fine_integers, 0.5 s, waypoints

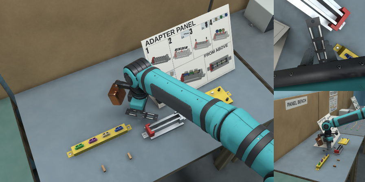R 624 190 43, -12 -1 -99, -80 59 10, 28. Camera 124 390 965, 54 -20 -82, -34 -94 0
62402,18966,4288,13710,-26974,-739,2773

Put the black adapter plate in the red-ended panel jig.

60419,16854,7303,16660,-25678,-718,0
